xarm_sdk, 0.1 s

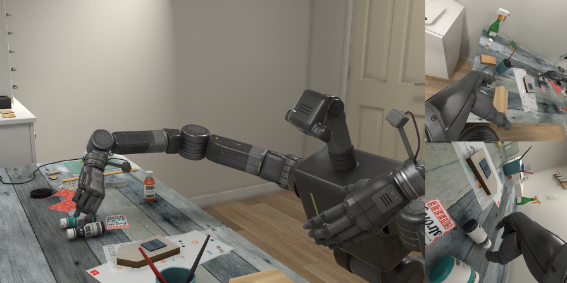R 741 -366 820, 53 0 -85, 0 100 0, 37, tips 15 11 124, 15 82 126, 6 43 74, -10 40 66, -21 39 59. L 432 242 998, -2 -88 -47, -90 -19 39, 96, tips 15 12 123, 21 -106 124, 4 -106 125, -13 -107 122, -28 -104 102. Camera 1010 806 1304, -49 -84 -23, -87 50 1
right.set_servo_cartesian([740.6, -366.1, 819.9, 179.8, 32.3, 179.6])
right.set_gripper_position(327)
right.move_thumb(14.9, 11.1, 124.3)
right.move_index(15.0, 82.5, 125.7)
right.move_middle(6.2, 43.5, 73.9)
right.move_ring(-9.9, 40.2, 65.7)
right.move_little(-21.2, 39.1, 59.3)
left.set_servo_cartesian([431.9, 241.6, 997.8, 139.8, -52.2, -44.3])
left.set_gripper_position(850)
left.move_thumb(15.0, 12.0, 123.1)
left.move_index(21.1, -105.7, 124.2)
left.move_middle(4.0, -106.2, 125.3)
left.move_ring(-12.6, -106.9, 121.5)
left.move_little(-28.1, -104.4, 102.2)

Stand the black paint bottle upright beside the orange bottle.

right.set_servo_cartesian([749.4, -366.9, 805.9, 180.2, 32.9, 180.4])
right.set_gripper_position(266)
right.move_thumb(14.9, 16.1, 124.3)
right.move_index(15.0, 78.5, 125.7)
right.move_middle(6.2, 43.5, 73.8)
right.move_ring(-10.0, 40.4, 65.7)
right.move_little(-20.9, 39.0, 59.3)
left.set_servo_cartesian([431.8, 241.6, 997.9, 139.9, -52.3, -44.3])
